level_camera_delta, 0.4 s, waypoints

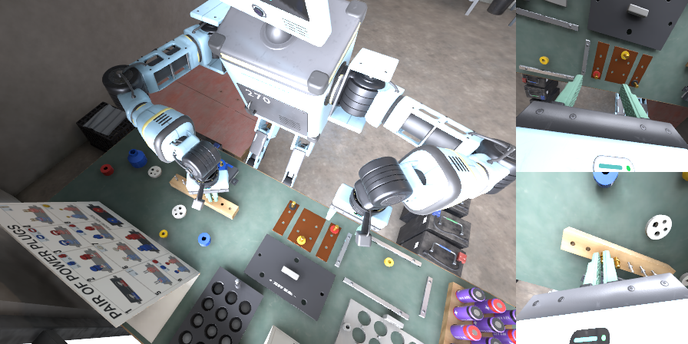R -119 694 340, 1 100 0, -100 1 -10, 6. L 236 580 219, -1 100 1, -86 -1 51, 68. Base. Camera 754, 3 85 53, 100 -3 0

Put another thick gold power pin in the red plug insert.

R491445517500500500494 L500500500 B500500500
